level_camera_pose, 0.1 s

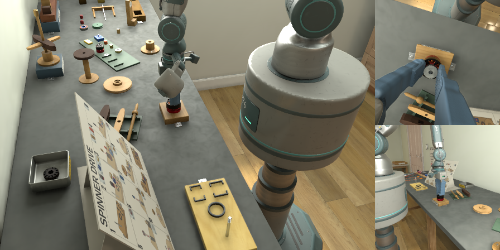R -29 636 894, 2 100 0, 23 -1 -97, 27. Base. Camera 704, 1 64 77, 100 -2 0
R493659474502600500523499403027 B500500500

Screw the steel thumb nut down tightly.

R491659474501600500471500404000
